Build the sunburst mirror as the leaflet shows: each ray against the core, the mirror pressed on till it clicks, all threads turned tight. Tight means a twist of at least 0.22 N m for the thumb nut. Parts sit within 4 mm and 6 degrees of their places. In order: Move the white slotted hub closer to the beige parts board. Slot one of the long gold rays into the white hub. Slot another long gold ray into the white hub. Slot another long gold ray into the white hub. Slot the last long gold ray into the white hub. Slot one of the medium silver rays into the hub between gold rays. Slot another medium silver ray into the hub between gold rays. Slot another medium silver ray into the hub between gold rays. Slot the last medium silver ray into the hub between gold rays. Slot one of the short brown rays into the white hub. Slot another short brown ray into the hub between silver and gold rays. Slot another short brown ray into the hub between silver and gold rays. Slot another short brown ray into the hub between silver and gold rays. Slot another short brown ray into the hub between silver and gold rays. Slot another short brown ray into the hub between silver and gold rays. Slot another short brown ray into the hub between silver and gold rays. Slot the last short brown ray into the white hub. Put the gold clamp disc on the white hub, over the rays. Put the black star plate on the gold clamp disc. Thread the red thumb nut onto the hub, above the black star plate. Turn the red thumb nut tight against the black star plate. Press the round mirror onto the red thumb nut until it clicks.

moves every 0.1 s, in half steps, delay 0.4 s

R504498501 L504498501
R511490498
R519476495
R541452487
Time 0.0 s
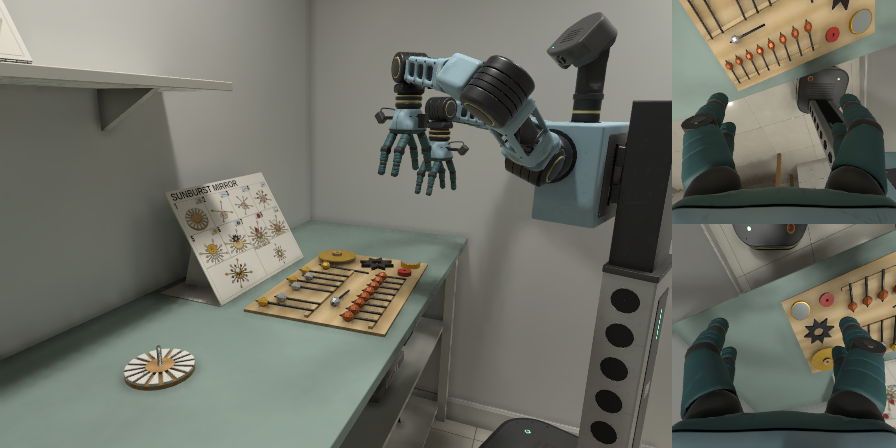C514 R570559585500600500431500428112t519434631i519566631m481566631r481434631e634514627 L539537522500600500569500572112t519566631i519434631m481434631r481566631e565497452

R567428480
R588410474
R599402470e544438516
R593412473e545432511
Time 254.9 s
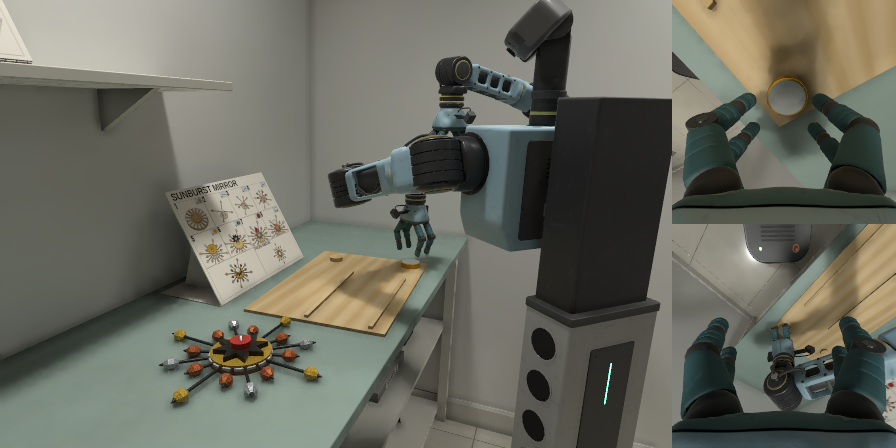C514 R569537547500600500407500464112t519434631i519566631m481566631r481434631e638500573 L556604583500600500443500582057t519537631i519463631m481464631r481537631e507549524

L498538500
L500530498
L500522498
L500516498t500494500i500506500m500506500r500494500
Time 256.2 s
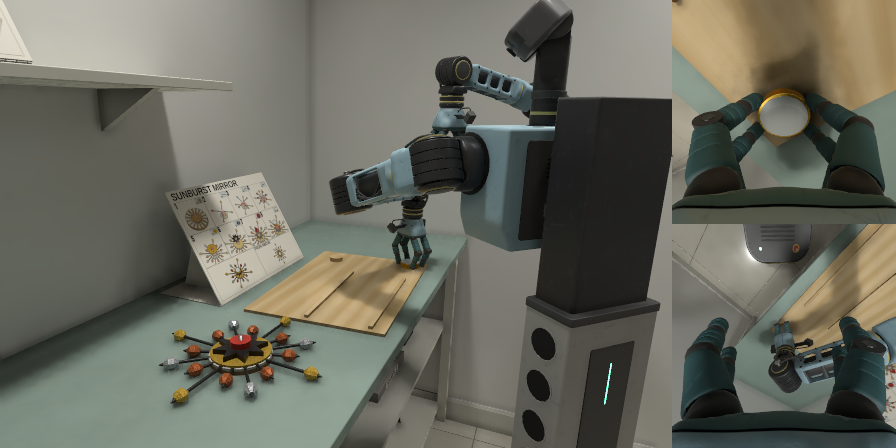C514 R569537547500600500407500464112t519434631i519566631m481566631r481434631e638500573 L554614583500600500443500582042t519529630i519471631m481470631r481530631e507553523

L500470498
L496446491
L488430479500498502500
L470424456500496500500
L448428429500494500500
L424448398500494500500
L404468374500492500500
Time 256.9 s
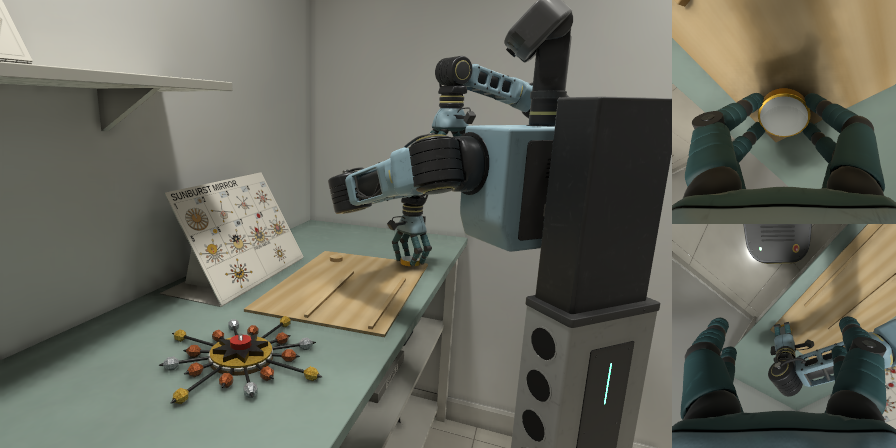C514 R569537547500600500407500464112t519434631i519566631m481566631r481434631e638500573 L554611583500600500443500582041t519529631i519472631m481471631r481530631e507552523

L393488358498492502500
L388496350496490501500
L386498348496490501500
L387498346496490501500
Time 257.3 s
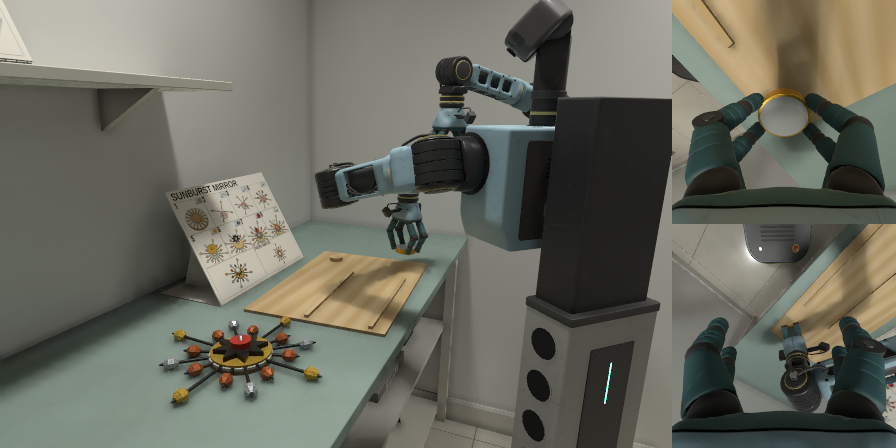C514 R569537547500600500407500464112t519434631i519566631m481566631r481434631e638500573 L548600574500600501441499580041t519529631i519472631m481471631r481530631e497548516

L387498346498490500500
L387500346498490502500
L387498346498490502500
L389498347496490501500
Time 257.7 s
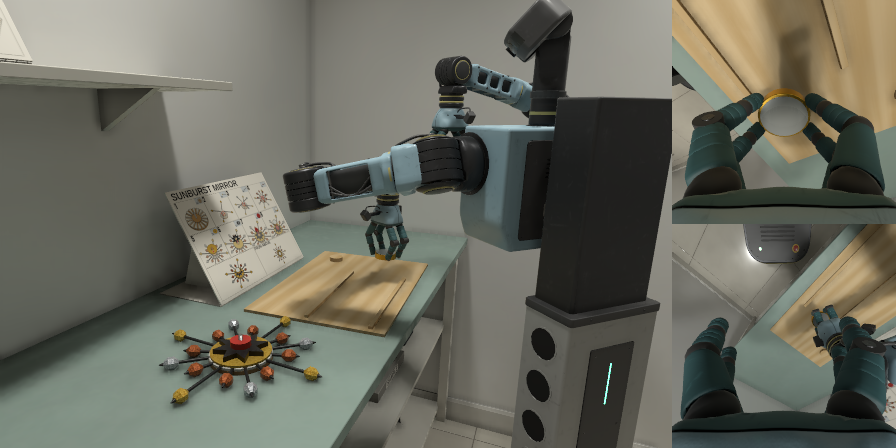C514 R568537547500600500407500464112t519434631i519566631m481566631r481434631e638500573 L528598549500600501436499577041t519529631i519472631m481471631r481530631e479543485

L389498347496490501500e564402313
L389498347498490500500e587406329
L386496348498490500500e602418350
L389496347498490500500e607428378
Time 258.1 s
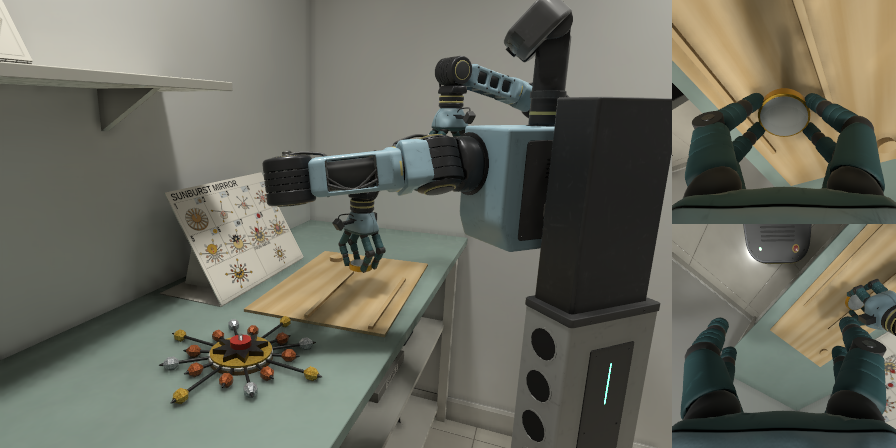C514 R568537547500600500407500464112t519434631i519566631m481566631r481434631e638501573 L512599529500600501433499574041t519529631i519472631m481471631r481530631e478535460

L388496349498490502500e604442402
L388496349500490502500e598452423
L386500348500490502500e582470442
L388504349498490502500e565482457
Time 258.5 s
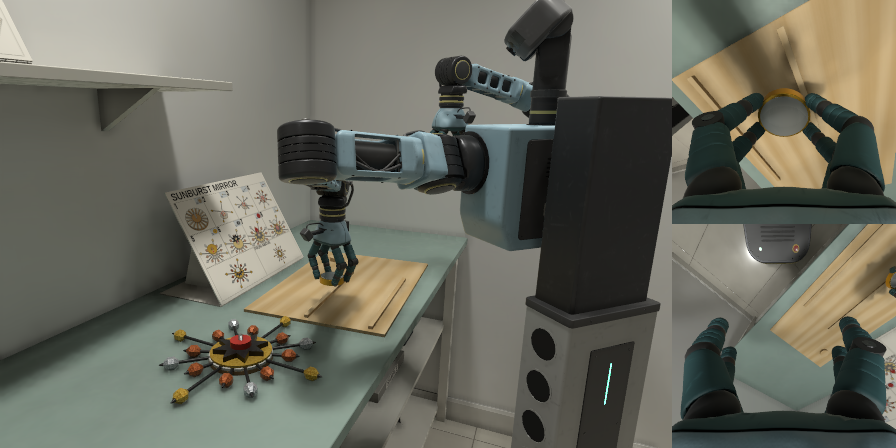C514 R568537547500600500407500464112t519434631i519566631m481566631r481434631e638500573 L494599505500600501429500570041t519529631i519472631m481471631r481530631e489520432

L397510358498490502500e544494472
L408514373498490502500e526502482
L429514403
L452512432
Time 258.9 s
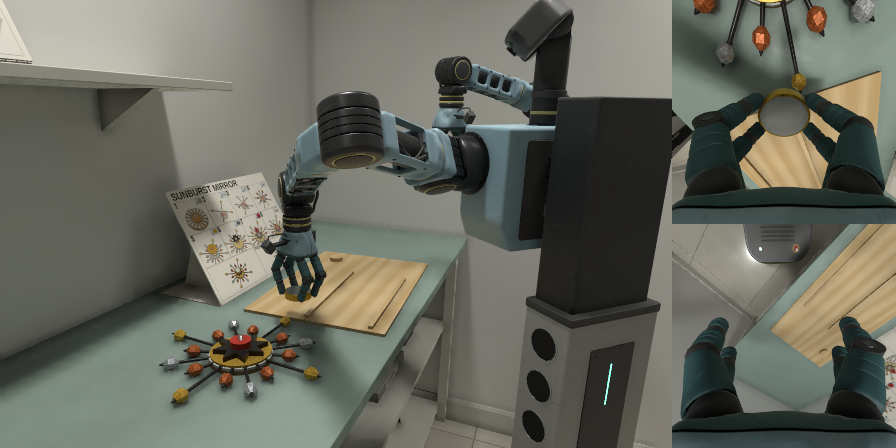C514 R568537547500600500407500464112t519434631i519566631m481566631r481434631e638501573 L476598481501600501425500566041t519529631i519472631m481471631r481530631e505511418

L473508460
hold
hold
hold
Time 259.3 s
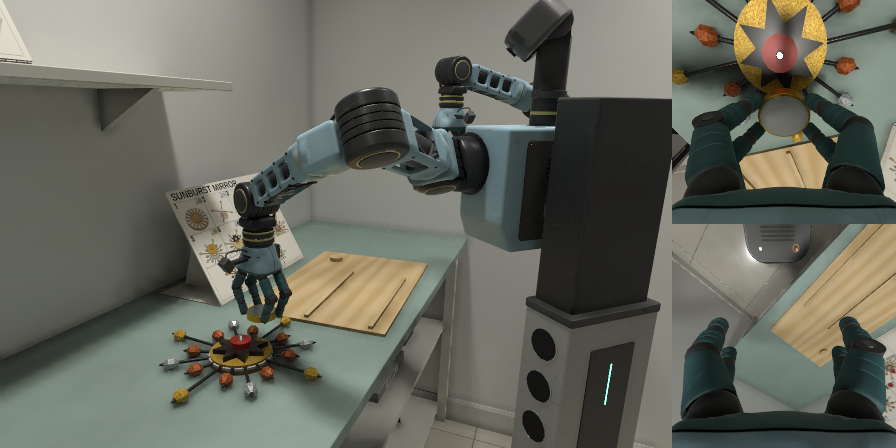C514 R568537547500600500407500464112t519434631i519566631m481566631r481434631e638501573 L461600461501600501422500563041t519529631i519472631m481471631r481530631e511511414

hold
L502498500500500502500
hold
hold
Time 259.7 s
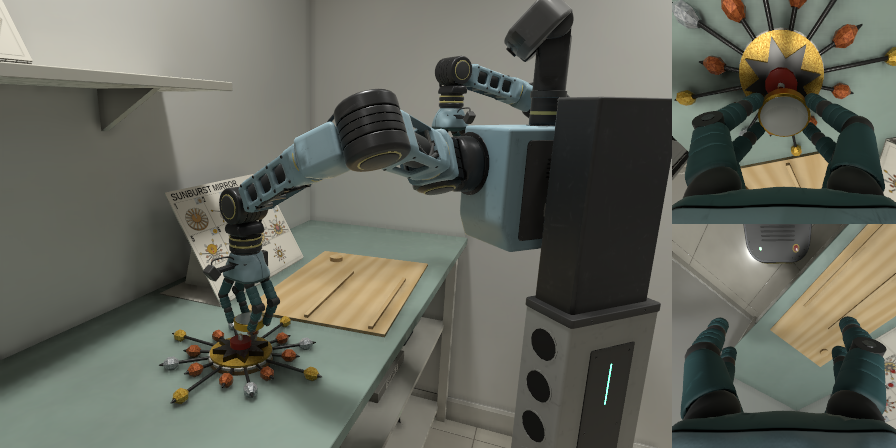C514 R568537547500600500407500464112t519434631i519566631m481566631r481434631e638501573 L457602456500600500422500562041t519529631i519472631m481471631r481530631e511512414

L498500489
L492500480
L487500471
L487500471
L490500476
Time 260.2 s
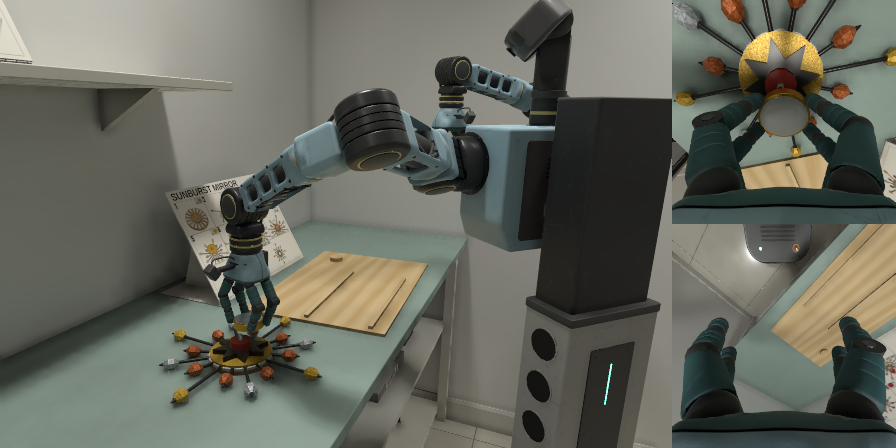C514 R568537547500600500407500464112t519434631i519566631m481566631r481434631e638501573 L457602456500600500422500562041t519529631i519472631m481471631r481530631e511512414

L493500482
L498502489
L499504496
L502506498
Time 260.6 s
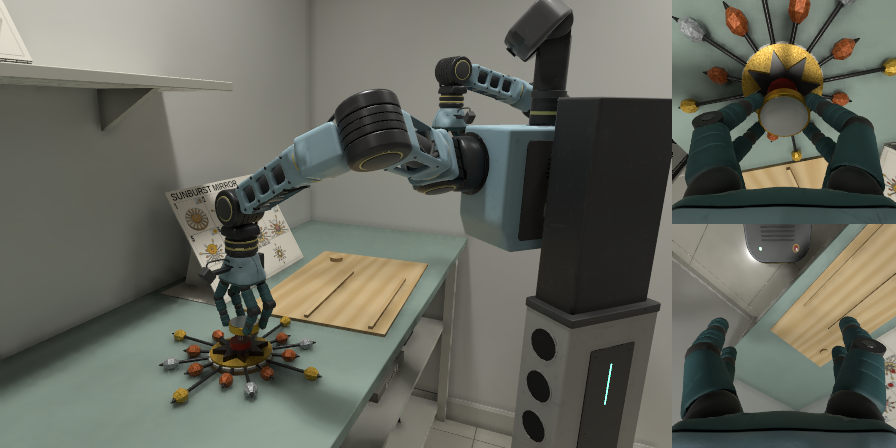C514 R568537547500600500407500464112t519434631i519566631m481566631r481434631e638501573 L455602453500600500422500562041t519529631i519472631m481471631r481530631e511512414

L502508498
L502508498
L502508498
L502506500
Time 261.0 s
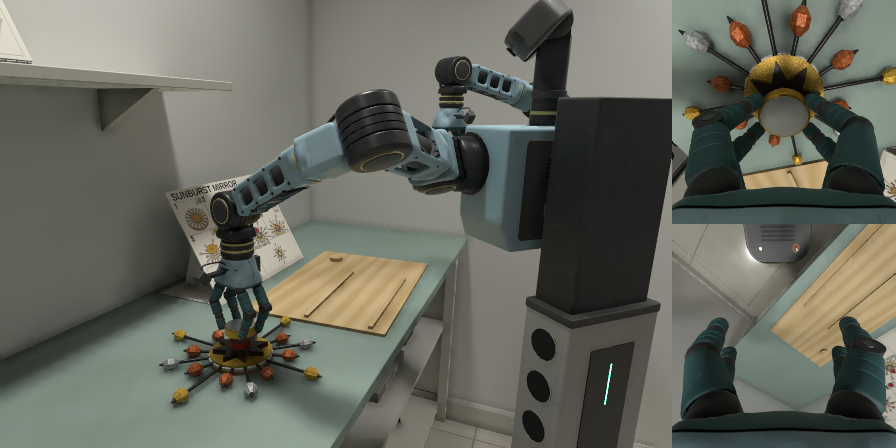C514 R568537547500600500407500464112t519434631i519566631m481566631r481434631e638501573 L454603451500600500422500562041t519529631i519472631m481471631r481530631e511512414

L502506500
hold
L502502498
hold
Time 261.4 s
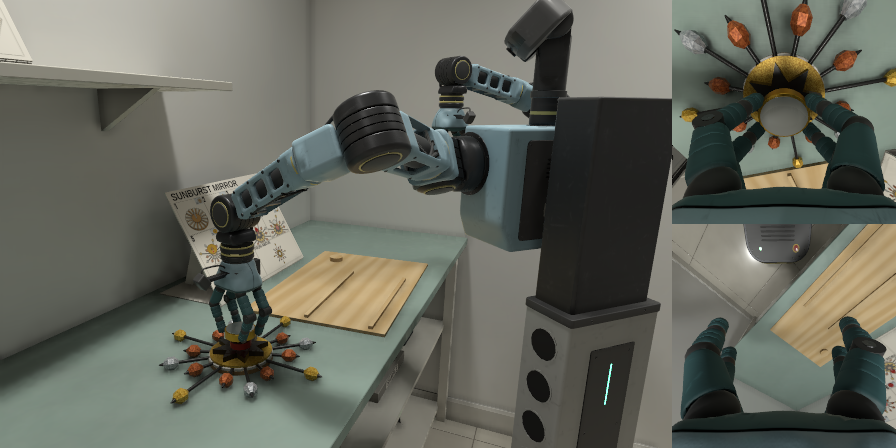C514 R568537547500600500407500464112t519434631i519566631m481566631r481434631e638501573 L454604451500600500422500562041t519529631i519472631m481471631r481530631e511512414

hold
Li501510498m501513497r501487497
hold
hold
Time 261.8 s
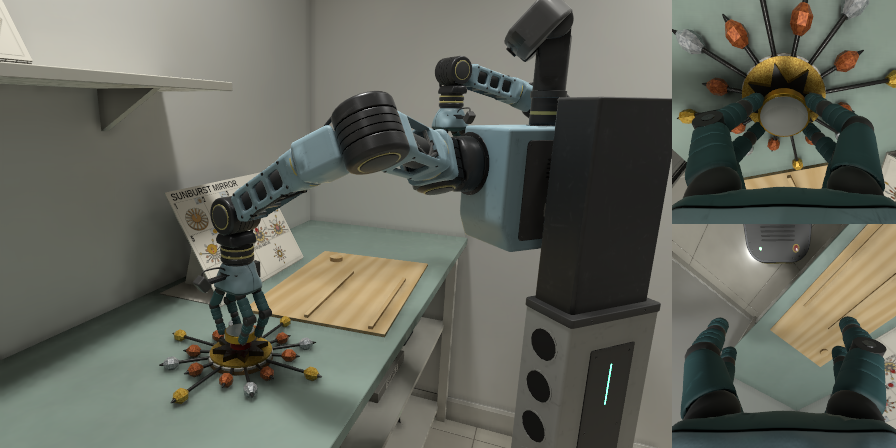C514 R568537547500600500407500464112t519434631i519566631m481566631r481434631e638501573 L454605451500600500422500562041t519529631i519472631m481471631r481530631e510513414

hold
L504498499
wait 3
Lt499486497i501521494m501523493r501477493
L504500501t499477493i501533487m501536485r501464485
L504504501t499475491i501537484m501539482r501461482
L504506501i501536484m501539482r501461483
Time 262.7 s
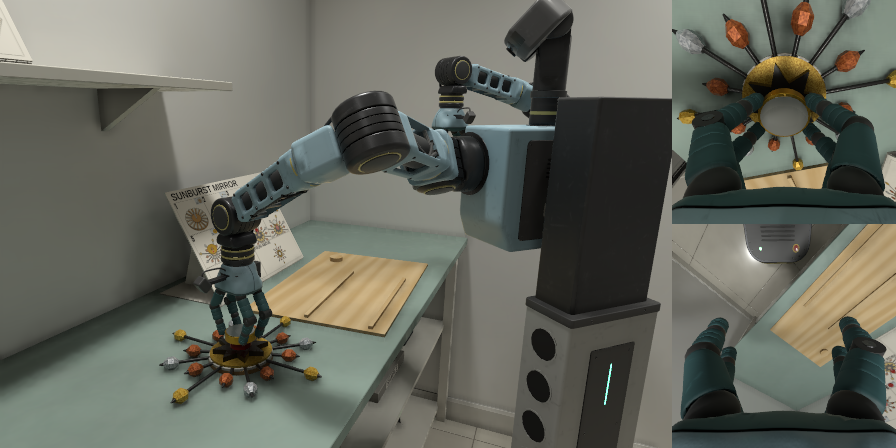C514 R568537547500600500407500464112t519434631i519566631m481566631r481434631e638501573 L454605451500600500422500562041t519529631i519472631m481471631r481530631e510512414

L502508498502500498500i501536484m501539482r501462483
L502510498i501536484m501539482r501462483
L502512498t499477492i501536484m501539482r501462483
L502512498500500500500
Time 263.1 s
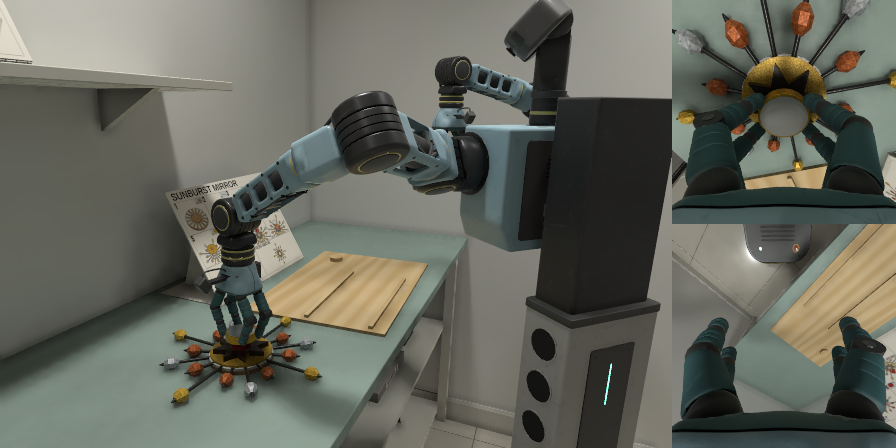C514 R568537547500600500407500464112t519434631i519566631m481566631r481434631e638501573 L454606451499600500422500562038t519527630i519473631m481471631r481528630e510512414

hold
hold
hold
L504506501
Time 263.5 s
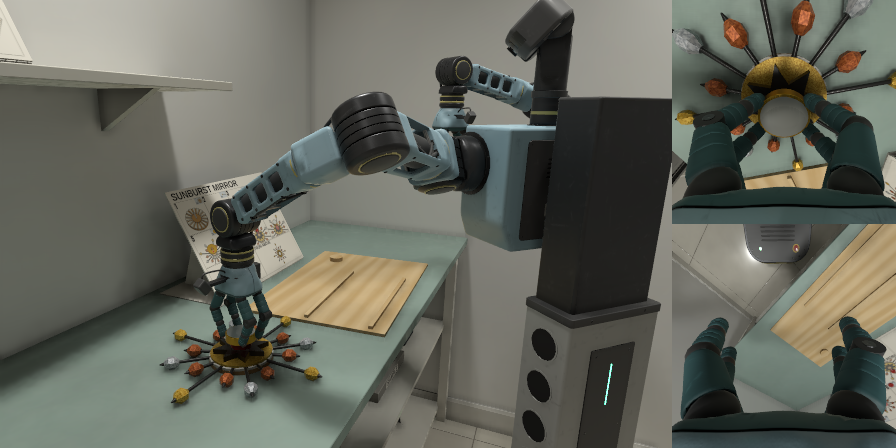C514 R569537547500600500407500464112t519434631i519566631m481566631r481434631e638501573 L454606451500600501421500562038t519527630i519473631m481472630r481529630e510513414

L504500501
L504496501e505504495
L504492499
L504490499
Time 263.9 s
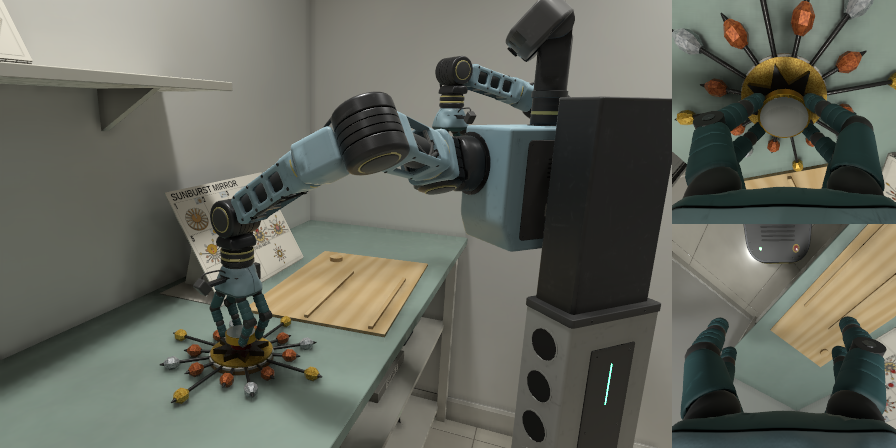C514 R569537547500600500407500464112t519434631i519566631m481566631r481434631e638501573 L454606451500600500422500562038t519527630i519473631m481472630r481529630e510513414

L502488498
L502488500i501536484m501539482r501462483
L502490500i501536484m501539482r501462483
Li501536484m501539481r501462482
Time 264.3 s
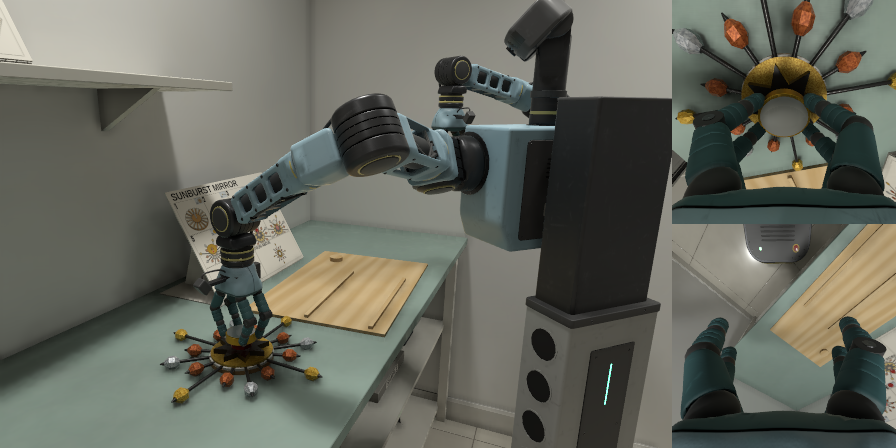C514 R568537547500600500407501464112t519434631i519566631m481566631r481434631e638500573 L454606451500600500422500562038t519527630i519473631m481472630r481529631e510513414

Li501536484m501539481r501462482
Li501536484m501539481r501462482
Li501536484m501539481r501462482
Li501536484m501539481r501462482
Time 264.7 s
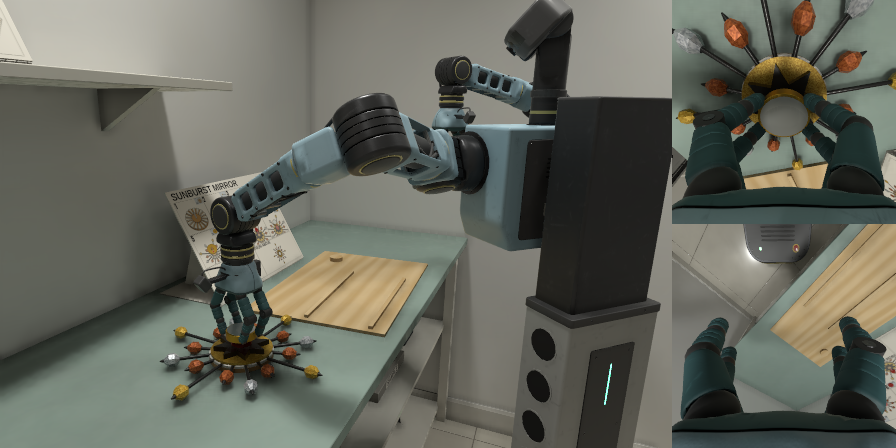C514 R568537547500600500407500464112t519434631i519566631m481566631r481434631e638500573 L454605451500600500422500562038t519527630i519473631m481472630r481529631e511513413

Li501536484m501539481r501462482
Li501536484m501539481r501462482
L502498498i501536484m501539481r501462482
L502502498i501536484m501539481r501462482
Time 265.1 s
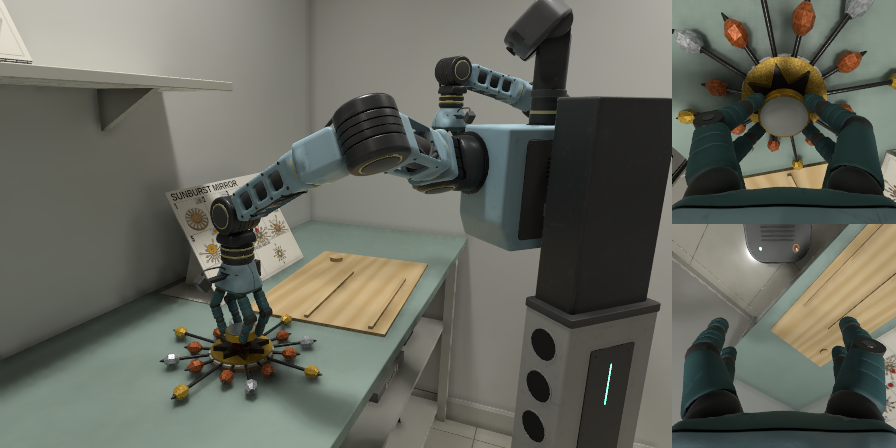C514 R568537547500600500407500464112t519434631i519566631m481566631r481434631e638500573 L454605451500600500422500562038t519527630i519473631m481472630r481529630e511513413

L502506498i501536484m501539481r501462482
L502506498t499479493i501533486m501536484r501465485
Lt500490498i501516496m501517495r501483496
Lt500501500i500499500m500499500r500501500
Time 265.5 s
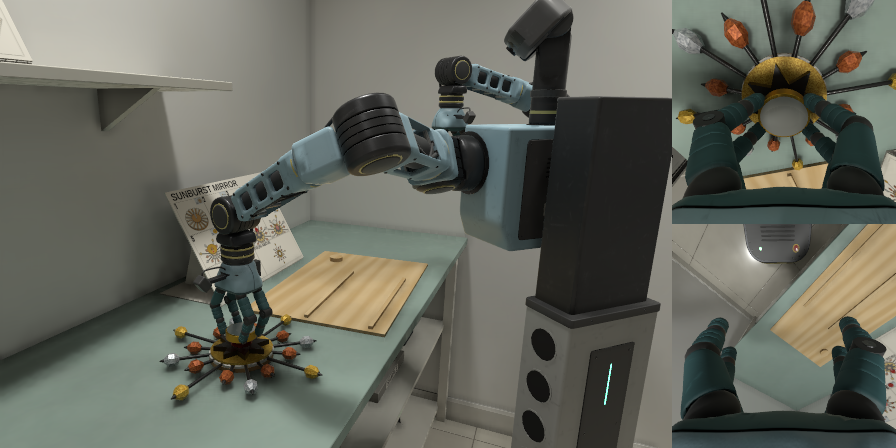C514 R568537547500600500407500464112t519434631i519566631m481566631r481434631e638500573 L454605451500600500422500562038t519527630i519473631m481472630r481529630e511513413

Lt500502500i500497500m500497500r500503500
Lt500504500i500496500m500496500r500504500
Lt499507500i500492500m500493500r500507500
Lt499508500i500492500m500493500r500508500
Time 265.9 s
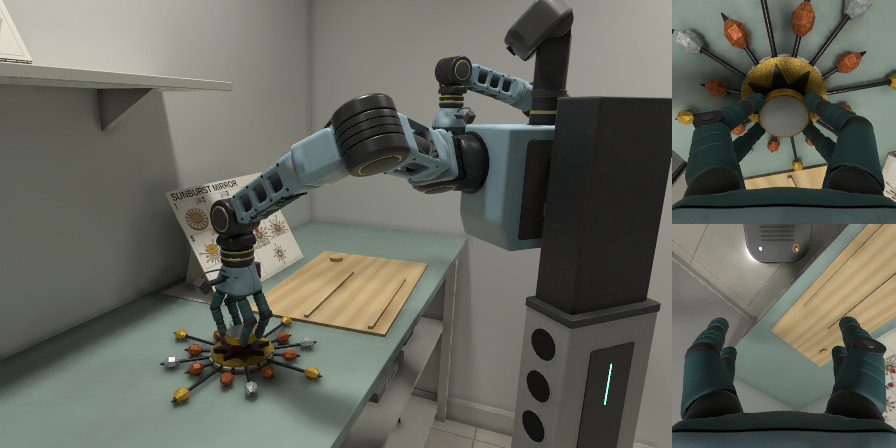C514 R568537547500600500407500464112t519434631i519566631m481566631r481434631e638500573 L454606451500600500422500562039t519528630i519472631m481471630r481529631e510513414

Lt499505500i500495500m500496500r500504500
hold
hold
hold
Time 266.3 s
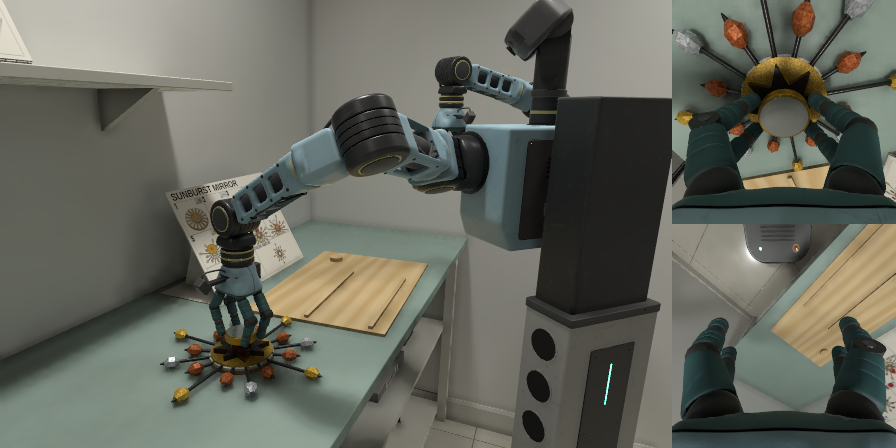C514 R568537547500600500407500464112t519434631i519566631m481566631r481434631e638500573 L454606451500600500422500562051t519534630i519466631m481465630r481535631e510513414

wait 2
L502494500t500500501m500500501
L502486500
L502468498
L502448498
L504430499
L504416501e526484491
L504414499
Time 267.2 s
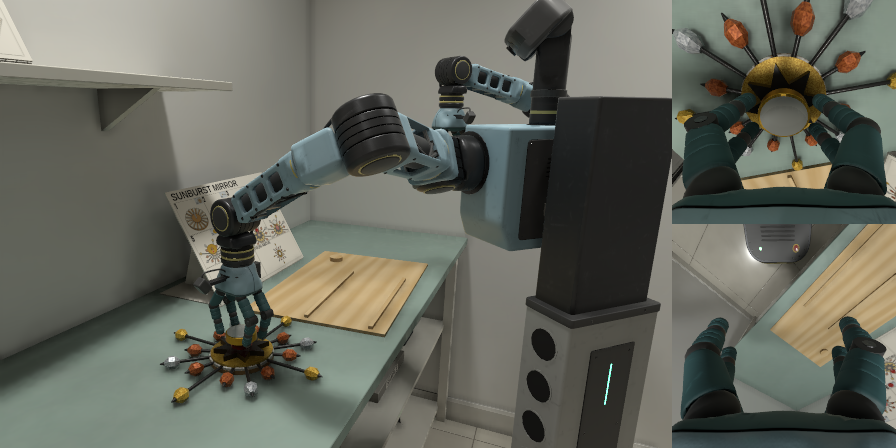C514 R568537547500600500407500464112t519434631i519566631m481566631r481434631e638500573 L454605451500600500422500562058t518537631i519463631m481463631r481538631e511513414

L502418498
L502430498
L502446498
L502464498
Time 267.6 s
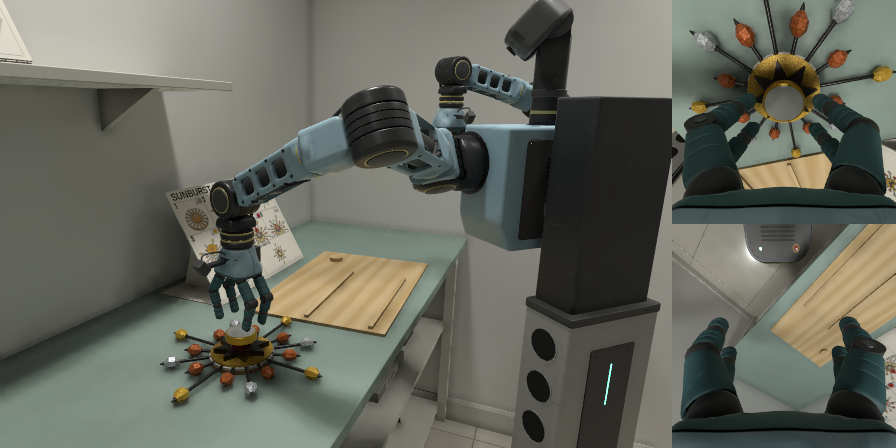C514 R568537547500600500407501464112t519434631i519566631m481566631r481434631e638500573 L454596451500600500421500562058t518537631i519463631m481463631r481538631e514510413

hold
hold
hold
hold
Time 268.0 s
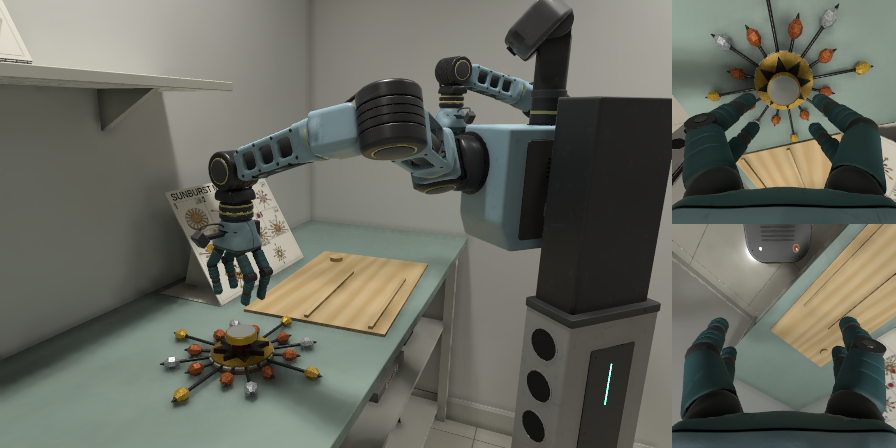C514 R568537547500600500407500464112t519434631i519566631m481566631r481434631e638500573 L454584451500600500422500562058t518537631i519463631m481463631r481538631e517508412

hold
hold
hold
hold
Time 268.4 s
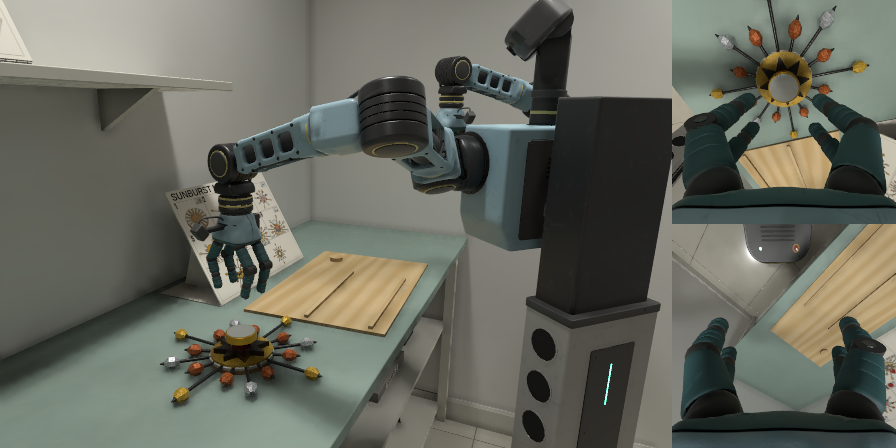C514 R568537547500600500407500464112t519434631i519566631m481566631r481434631e638500573 L454582451500600500422500562058t518537631i519463631m481463631r481538631e518507412

hold
hold
hold
hold
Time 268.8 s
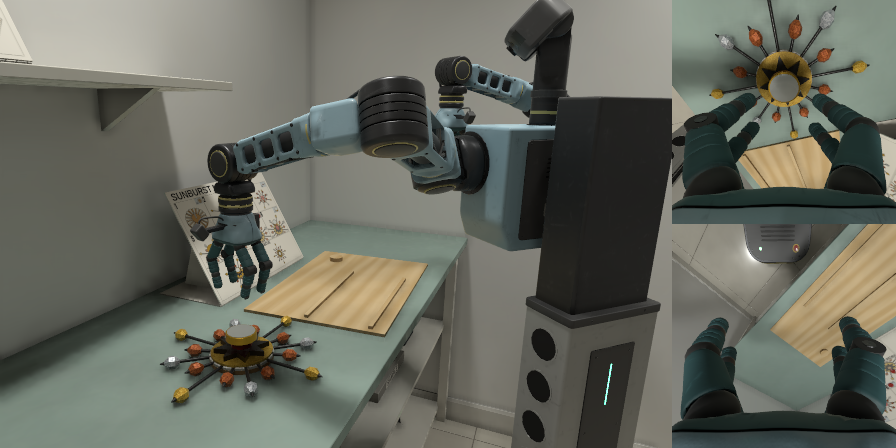C514 R568537547500600500407500464112t519434631i519566631m481566631r481434631e638500573 L454582451500600500422500562058t518537631i519463631m481463631r481538631e518507412

hold
hold
hold
hold
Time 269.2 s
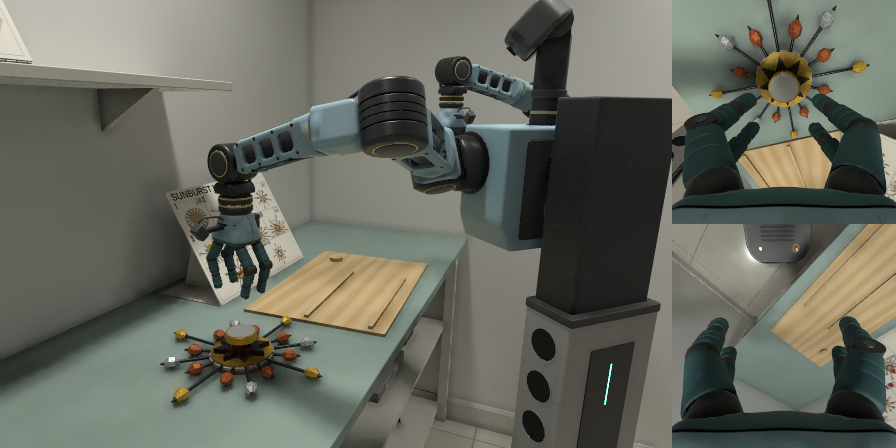C514 R568537547500600500407500464112t519434631i519566631m481566631r481434631e638500573 L454582451500600500422500562058t518537631i519463631m481463631r481538631e518507412

done
